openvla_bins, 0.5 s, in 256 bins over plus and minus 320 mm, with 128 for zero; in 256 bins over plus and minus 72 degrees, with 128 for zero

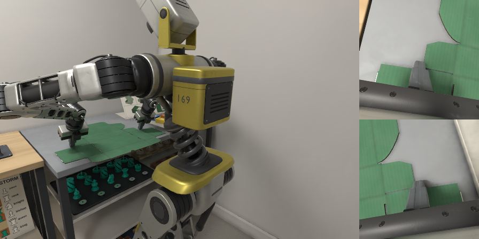R -233 46 1211, -39 70 59, 71 -18 68, 0. L -501 115 954, -39 71 60, 71 -18 68, 0. Base. Camera 1217, 3 -96 -29

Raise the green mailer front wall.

139 132 114 129 125 126 0 143 133 111 128 125 127 0 128 128 128
